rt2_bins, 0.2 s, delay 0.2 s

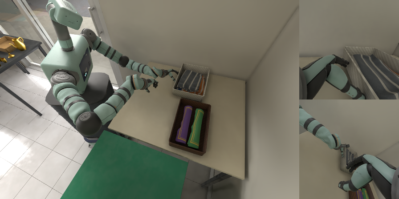R 534 -131 181, 13 12 -98, 73 66 17, 38, tips 13 14 105, 18 65 105, 3 64 105. L 734 103 43, 76 -30 -58, -36 -93 0, 81, tips 13 11 103, 18 -89 104, 3 -90 105. Base. Camera 555 -723 838, -4 61 -79, 100 -2 -7

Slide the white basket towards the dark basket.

0 128 128 128 128 128 128 134 128 128 128 128 128 128 128 128 128 129 127 127 128 128 128 0 128 128 128 128 128 128 128 128 128 128 128 128
